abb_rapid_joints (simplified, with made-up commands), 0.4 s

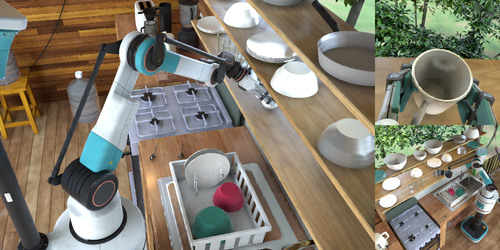R joints 52 38 123 -50 60 68, 396 -739 467, -22 -80 -56, -96 27 0, 69. Torso joints 397. Camera -783 -115 1334, 76 -17 -62, -22 -98 0
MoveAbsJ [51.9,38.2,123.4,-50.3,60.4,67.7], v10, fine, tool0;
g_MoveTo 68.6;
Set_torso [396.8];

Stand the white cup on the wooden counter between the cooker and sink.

MoveAbsJ [49.8,35.5,124.4,-50.8,61.6,68.8], v80, fine, tool0;
g_MoveTo 59.1;
